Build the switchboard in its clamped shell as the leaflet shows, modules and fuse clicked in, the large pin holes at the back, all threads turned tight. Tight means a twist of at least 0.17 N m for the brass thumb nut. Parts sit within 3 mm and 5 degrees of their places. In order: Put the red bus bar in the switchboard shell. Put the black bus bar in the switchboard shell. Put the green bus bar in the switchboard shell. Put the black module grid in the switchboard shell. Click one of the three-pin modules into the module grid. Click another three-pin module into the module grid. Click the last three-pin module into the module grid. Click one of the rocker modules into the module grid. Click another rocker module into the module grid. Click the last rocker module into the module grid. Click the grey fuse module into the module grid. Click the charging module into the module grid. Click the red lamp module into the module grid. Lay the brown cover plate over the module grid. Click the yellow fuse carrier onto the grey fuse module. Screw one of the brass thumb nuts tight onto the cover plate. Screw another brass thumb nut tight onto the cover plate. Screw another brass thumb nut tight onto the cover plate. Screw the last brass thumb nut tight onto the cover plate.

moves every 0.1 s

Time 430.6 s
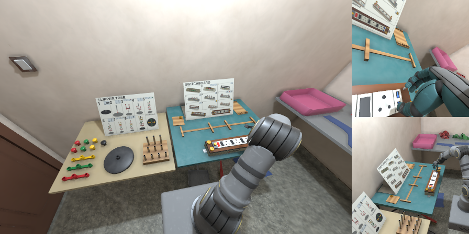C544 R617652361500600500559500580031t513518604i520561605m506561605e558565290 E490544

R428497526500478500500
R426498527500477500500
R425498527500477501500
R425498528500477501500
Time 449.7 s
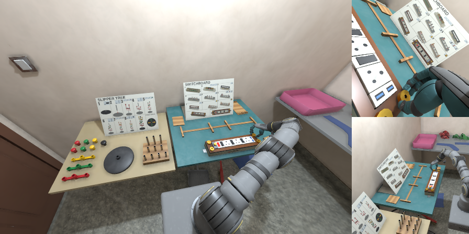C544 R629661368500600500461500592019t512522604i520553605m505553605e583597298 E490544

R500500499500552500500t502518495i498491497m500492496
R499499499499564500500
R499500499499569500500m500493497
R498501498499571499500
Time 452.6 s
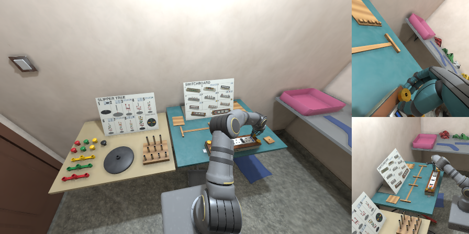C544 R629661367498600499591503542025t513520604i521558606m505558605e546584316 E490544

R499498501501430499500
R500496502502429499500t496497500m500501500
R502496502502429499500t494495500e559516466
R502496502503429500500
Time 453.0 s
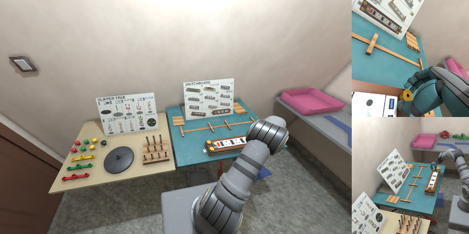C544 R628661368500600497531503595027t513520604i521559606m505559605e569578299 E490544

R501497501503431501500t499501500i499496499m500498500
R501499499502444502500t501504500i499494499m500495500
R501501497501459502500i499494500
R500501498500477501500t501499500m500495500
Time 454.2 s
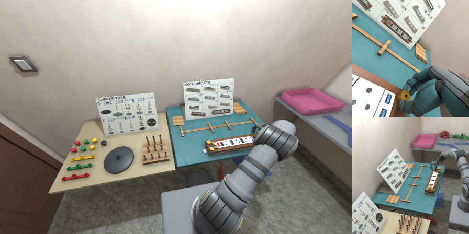C544 R629661368499600499525501597017t511523604i521553606m505553605e571579298 E490544

R499502499500570499500m500492497
R499502499500570499500
R499500499500569499500
R499498501499569498500
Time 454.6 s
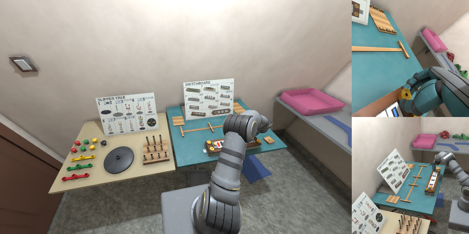C544 R629662367497600499588503548017t513525604i521554606m506553605e549581314 E490544

R499497502499569497500i497488496
R499497503499569497500
R499497503499567497500
R498498502498556497500
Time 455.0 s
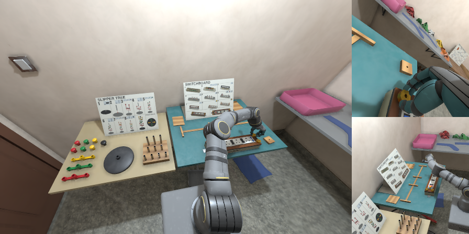C544 R629661368498600501595502470017t511523604i520552605m505552605e542603325 E490544

R498499501498541498500t505515496i499491497m499493497
R498499500499524499500
hold
hold
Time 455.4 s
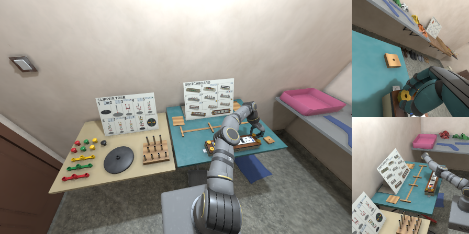C544 R629661367501600500578500437017t511523604i520552605m505552605e554611323 E490544

hold
hold
R499498501499492500500t503509498i499494498m500496498
R499497501499482500500t500501500i500499500m500499500
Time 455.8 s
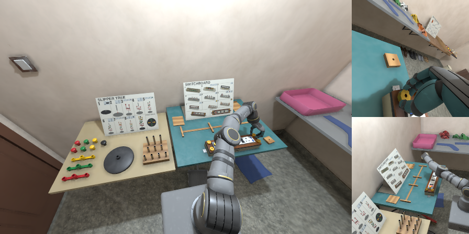C544 R629661367500600500578500438017t511523604i520553606m505552605e554611324 E490544

R499497501500464501500t500499500i500501500m500501500e454477508
R499497501500448501500t500499500i500501500m500502500
R499498500500438500500t500498500i500502500m500502500
R499500499500433499500t500497500i500502500m500502500
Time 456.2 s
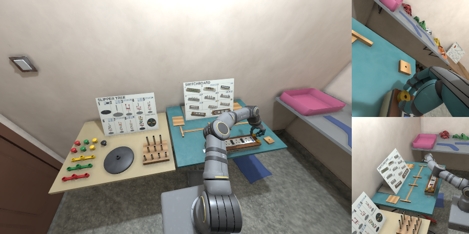C544 R629660368499600500599501485021t511522604i521555606m504555606e540601325 E490544

R498503498500432500500t500497500i500503500m500503500
R498502498500432500500
R498500500500432499500t501500500i500503500
R499498501501432499500t498499500
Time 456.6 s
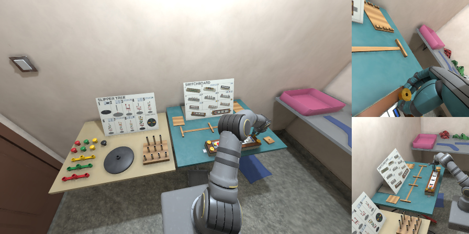C544 R629662367498600498580503560024t515522604i521558606m504558606e552579312 E490544

R500496502502431499500
R502496501502431500500t495496501
R502496501503431500500t496496500m500500499e551531480
R502497500502433501500t500501501i499495500m501497500
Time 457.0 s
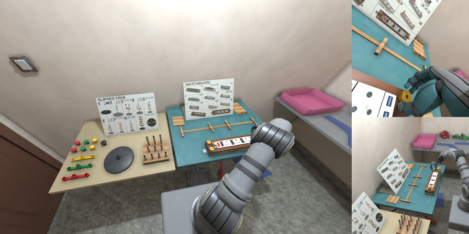C544 R628661368500600497513503599027t511519604i521559606m504558605e572581298 E490544

R501499500502445501500t501505501i499493500m501495500
R500501498501461501500t502505500i499493499
R499501498501478501500t501500500i500493500m500494500
R499501499500492501500i500498499m500494499
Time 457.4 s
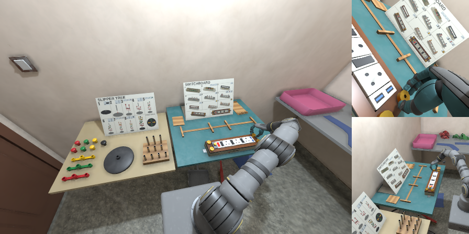C544 R629661368501600499462501592020t512522605i520554606m505554606e581594299 E490544

R500501500500505501500t500506499i500497499m500498499
R500501499500517500500t501514497i499495498m500497498
R500500499500535500500t502520494i499492497m500495497
R499500500500551500500i498491497m500493497
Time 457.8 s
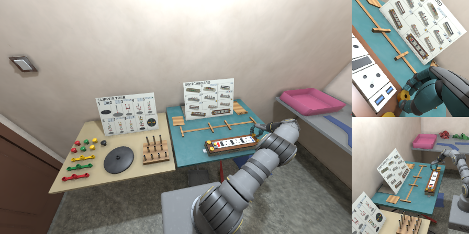C544 R629661368500600500476500597018t512523605i520553606m505553605e579589298 E490544

R499500500500562500500i498490497
R499500499499567499500i498491497
R499501499499568499500t504517495
R499502499500568499500m499492497
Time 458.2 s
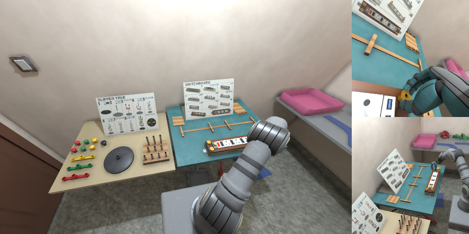C544 R629661368499600498549502587017t511524604i520553605m506554605e565577301 E490544

R499502499500568499500
R500500500500568499500
R499498501500568498500t504514496i498488497
R499497502499569497500
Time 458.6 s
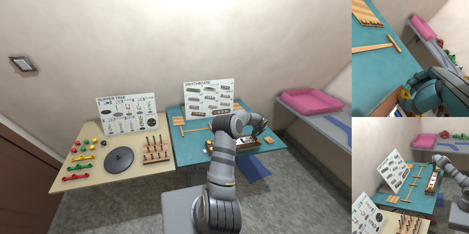C544 R629661367497600500596503527016t513525604i521554606m505553605e543588319 E490544

R499497503499569497500
R499498503498566497500
R499499501498554497500
R499499500498539498500t505517495
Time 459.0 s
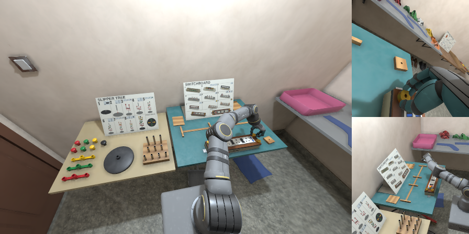C544 R629661368499600500588501453016t511524604i521553606m505553605e547607325 E490544

R499499500499522499500
hold
hold
hold
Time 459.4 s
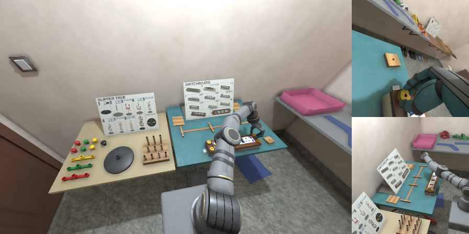C544 R629661368500600500578500437016t511524604i521553606m505553605e555612323 E490544

hold
R499498501500492500500t504512497i498492497m500495498
R499498501500482500500t501504499i499497499m500498499
R499497501500465500500t500499500i500501500m500501500e453478509
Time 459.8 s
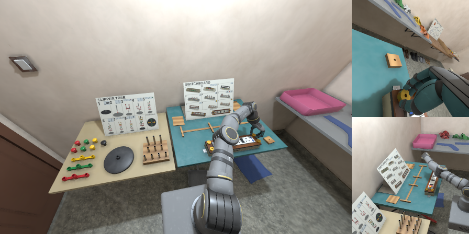C544 R629661368500600500582500443017t512524604i520554606m505553605e551610324 E490544

R499498501500449500500i500501500m500501500
R499498500500438500500t500498500i500501500m500502500
R499500499500433500500t500498500i500502500m500502500
R499502498500431500500t500495500i500506500m500504500
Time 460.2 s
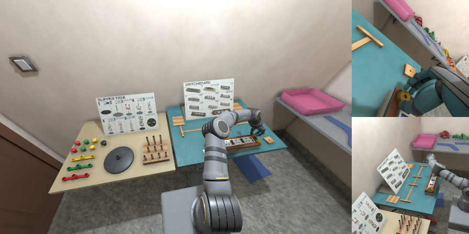C544 R629661368498600500600502505022t511522605i520556606m504556606e539595323 E490544

R499502498500431500500t501496500i500505499m501504499
R499500500501431499500t501498500i500503499
R499498501501430499500t499497500i500500499
R500497502502430499500t496496501
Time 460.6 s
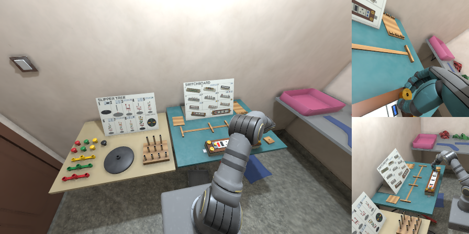C544 R628662368498600497566503575025t516523604i520560605m505560605e558577307 E490544

R502496501502429499500t495494501e558516466
R502496501503430500500
R501497501502431501500t499501500i500499500m500499500
R501499499502444502500t501506500i500496500m500496500
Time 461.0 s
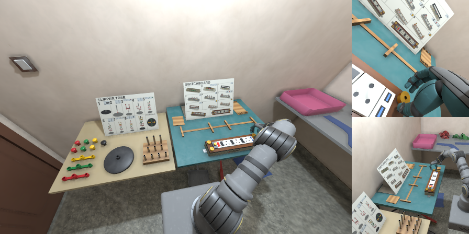C544 R628660369501600498490502599030t512518605i520559605m505560605e576585298 E490544

R501501497501459502500
R500502497500477502500t501500500i500496501m500496501
Ri500496500m500496500
R499501500500503500500t500498500i500495500m500495500
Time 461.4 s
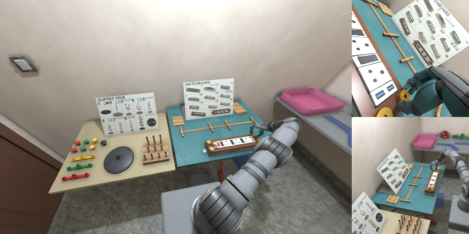C544 R629661368500600499455501589023t513520605i521555606m505555605e582598300 E490544

R499500500500515500500m500497500
R499500500500534500500t500507499i499497499m500498499
R500500499500551500500t501513497i498495498m500496498
R500500499500563500500t502518495i498493497m499494497
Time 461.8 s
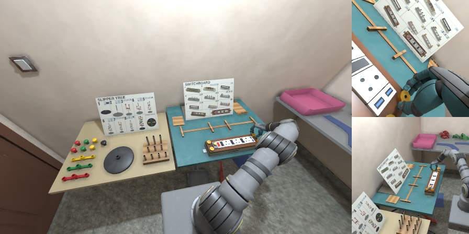C544 R628661368500600499485501599019t512521605i520552605m506553605e577587298 E490544

R499500499499568499500
R499500499499570499500i499492497m499493497
R499501498500570499500i499491498
R500501498500570499500m500492497
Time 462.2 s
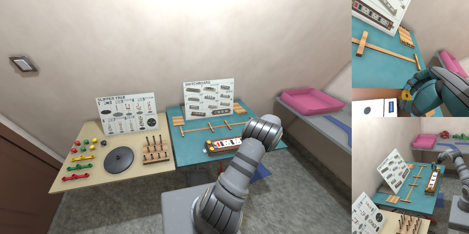C544 R629662368499600498561502579017t512524604i520553605m505554605e561577304 E490544

R500500499500570499500i498490497
R499497501499570497500e434565557
R499496503499570496500t502511497i497487496m500492497
R499496503499569496500
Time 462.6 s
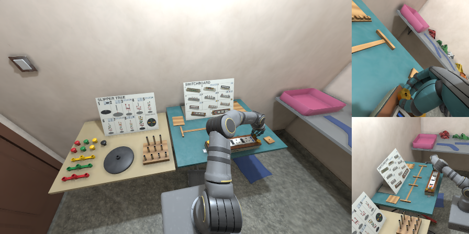C544 R629661367497600500600503510017t513524604i520554605m505552605e540593322 E490544

R499497503499567497500
R498498502499556498500t503515496i499490497m500494498
R498498501498541498500
R498498500499524499500
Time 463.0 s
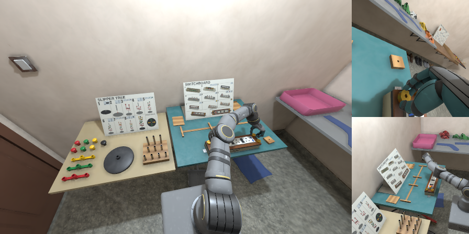C544 R629661368500600500583500444017t510523604i521552606m505552605e550610325 E490544

hold
R499498501500504500500
R499498501
hold
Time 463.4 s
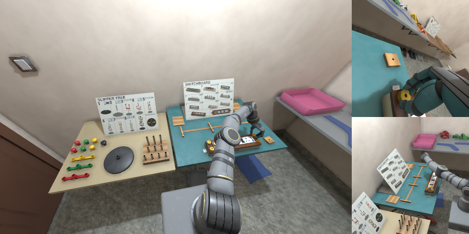C544 R629661367501600500577499436017t511524604i521552606m505552605e555612323 E490544

hold
R499498501500492501500t503509498i498494498m500496498
R499497501500482501500t501501500i500499500m500499500
R499497502500464501500t500499500i500501500m500501500
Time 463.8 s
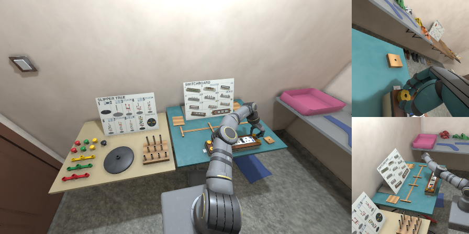C544 R629661367500600500584500445019t511522604i521553606m505553605e551610324 E490544

R499497501500448500500t500499500i500501500m500502500e450465504
R498499500500437500500t500498500i500502500m500502500
R498500499500433499500t500497500i500503500m500502500
R499502498499432499500t500496500i500504500m500503500
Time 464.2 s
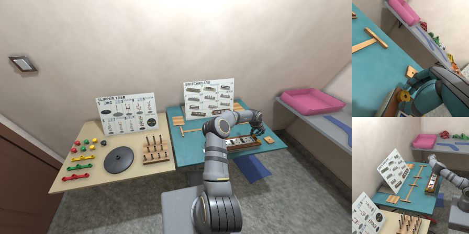C544 R629661368498600500599502514024t511520604i521556606m505556606e539596323 E490544

R499502498499433499500t500499500
R499500500500433500500i500503500m500503500
R499499501501432500500
R500497502502431499500t496497500
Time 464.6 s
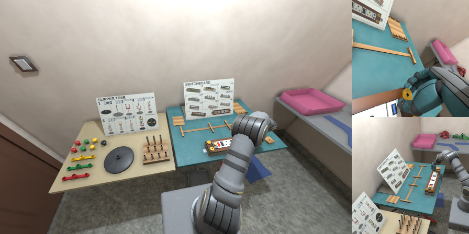C544 R628662368498600497560503580024t515523604i521559606m505559606e557577307 E490544

R501497501503431499500t495496501
R502496501503432500500t495495500e550529480
R502497501502434501500t499501500i499495499m501496499
R501499500501446501500t501505500i499492499m501494499
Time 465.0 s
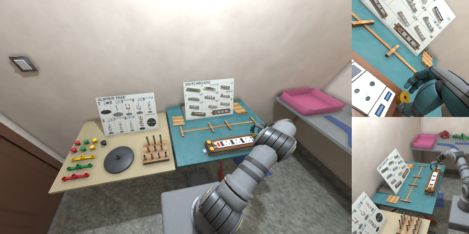C544 R628660368501600499487501599026t510519604i521557606m505558605e575584299 E490544

R500501498501461501500
R500501498501478501500t502499500i500495500m500495500
R499501499500492501500i500501500m500496500
R500501499500505501500t501503500i499498500m500499500
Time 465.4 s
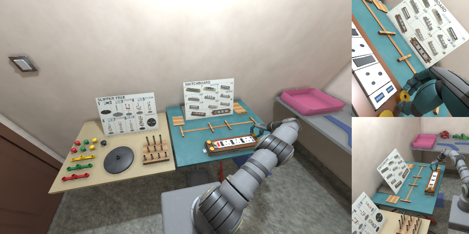C544 R628661368500600500462501593021t512520604i520554606m506553605e581594299 E490544

R500501499500517500500t501511498i499495498m500497498
R500500499500535500500t502517496i499492498m499495497
R499500500500551500500t502514496m499494497
R499500500499562500500t502511497i499495498m499496498
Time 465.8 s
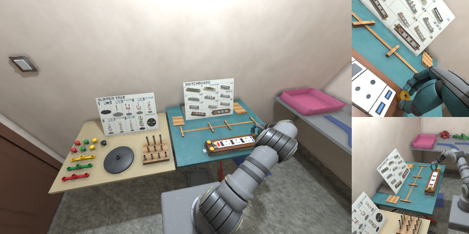C544 R629661368500600499503501600017t512523604i520553605m505553604e576585298 E490544

R499501499499566500500i499494498
R499502499499567499500t503512497i499493498m500495498
R499502499500567499500t503514497i498492498m500493498
R499502499500567499500t503514496i498491497
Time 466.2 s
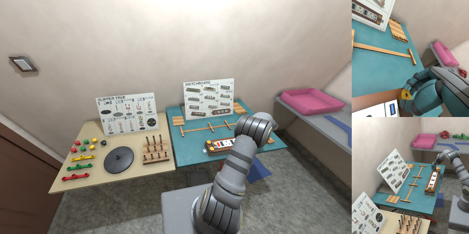C544 R629661367498600499573502568017t512525604i521554606m505554605e559577306 E490544

R500500500500567498500i498490497
R499498501499568497500t502512496m500492497
R499497503499568497500
R499497503499568497500
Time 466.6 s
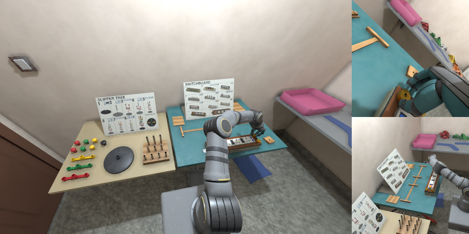C544 R629661367498600500600502496017t512524604i521553605m505552605e540594322 E490544

R499498502499565497500
R499499501498553498500
R499499500498538498500
R498499500499522499500t505514496m500494497
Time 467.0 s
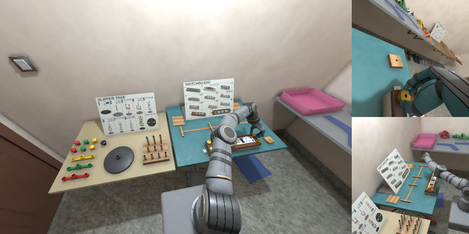C544 R629661368500600500581500441017t510524604i520553605m505553605e550610324 E490544

hold
hold
hold
hold
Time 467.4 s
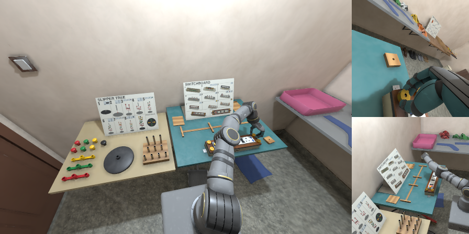C544 R629661367500600500578500437017t511524604i521553605m505553605e554612323 E490544

R500498501500492500500t503511497i498493497m500495498
R500497501500482500500t501504499i499497499m500498499
R500497501500464500500t500499500i500501500m500501500e454477508
R499497501500449500500t500499500m500501500
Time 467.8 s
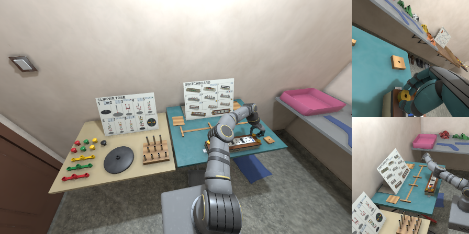C544 R629661368499600500591501459020t511522604i520555605m505554605e547608325 E490544

R499498500500437500500t500498500i500502500m500502500
R498500499500432500500t500498500i500502500m500502500
R499503497499430500500i500503500m500503500
R498503498500430500500m500502500
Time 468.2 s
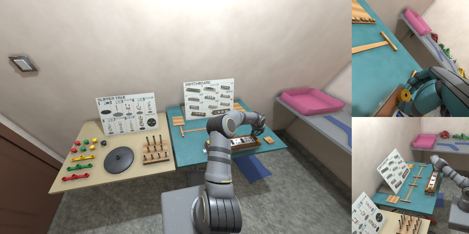C544 R629662367498600499594502535024t512521604i520557605m505557605e542589320 E490544

R498499500500429499500i500503500m500502500e568450441
R499498501501429499500
R500496502502428498500t496496501i500502500
R502496502503428499500t495495501i500501500
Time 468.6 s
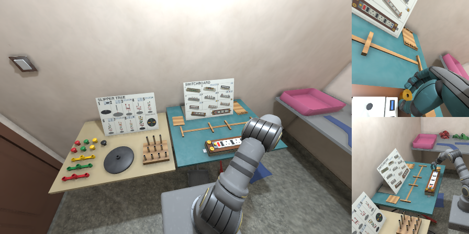C544 R628661368500600497538503593025t513522604i520560606m505559605e564577303 E490544

R502496501503428500500t496495501
R502497500502430501500t500500501i500497500m500498500
R501499499501443502500t502505500i500494500m500495500
R500501498501458502500
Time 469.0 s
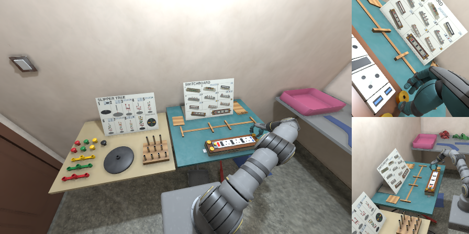C544 R629660368501600499464501593023t512521605i520556606m505556605e579592299 E490544

R499502497501476501500t501504500i500494500m500495500
R499502498t501500500i500494500m500495500
R499501500500503500500t501500500i499498500m501500500
R500501500500516500500t501506499i499497499m500498499
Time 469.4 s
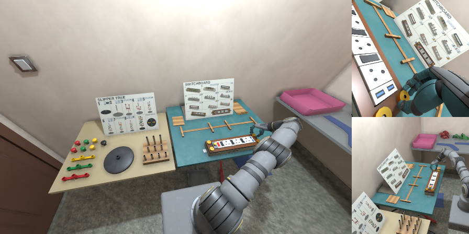C544 R629661368500600500454500589020t513521605i521553606m505553605e583600300 E490544

R500501500499535500500t501514497i498495498m500496498e481454496
R499501500500552500500t501518495i499492497m499493497
R499500499500564500500t502517495
R499500499500569500500t503518494i499491497m500493497
